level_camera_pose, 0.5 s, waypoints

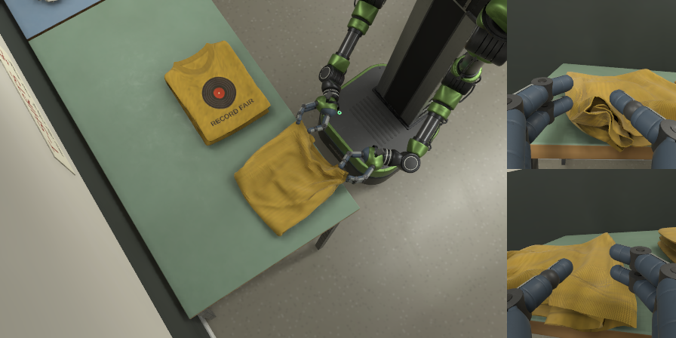R 166 1850 739, -70 -15 -69, -70 0 71, 36, tips 0 -27 146, 12 26 147, -12 26 147. L 306 1849 559, -86 -15 -48, -49 0 87, 36, tips 0 27 145, 12 -26 147, -12 -26 146. Base. Camera 2715, -1 96 29, 100 1 0
R541962435430485431430500571036t500500500i500500500m500500500 L576962390414485452451500587036t500500500i500500500m500500500 B500500500

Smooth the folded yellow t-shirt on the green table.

R547956439429500430430500571037t500499500i500501499 L582956395405500468468501595036i500499501
